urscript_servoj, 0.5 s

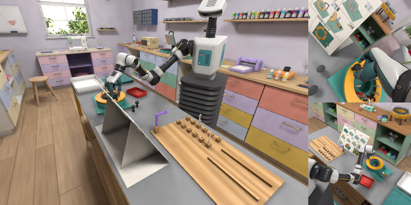R joints 39 30 98 27 -93 7, 578 -399 120, 1 1 -100, 100 -8 1, 20, tips 15 22 125, 15 72 125, 6 43 74, -10 40 66, -22 40 58. Torso joints 270. Base. Camera 1183 263 504, -75 -47 -46, -53 85 1
servoj([0.6891, 0.5230, 1.7020, 0.4789, -1.6268, 0.1295])
rq_move(201)
set_thumb([0.015, 0.022, 0.125])
set_index([0.015, 0.072, 0.125])
set_middle([0.006, 0.043, 0.074])
set_ring([-0.010, 0.040, 0.066])
set_little([-0.022, 0.040, 0.058])
set_torso([0.270])
set_base([0.000, 0.000, 0.0000])

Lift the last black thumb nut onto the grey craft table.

servoj([0.7903, 0.2378, 1.5465, -0.2760, -1.7804, 0.6878])
rq_move(220)
set_thumb([0.015, 0.028, 0.125])
set_index([0.015, 0.068, 0.125])
set_little([-0.021, 0.039, 0.060])
set_base([0.000, 0.000, -0.0006])
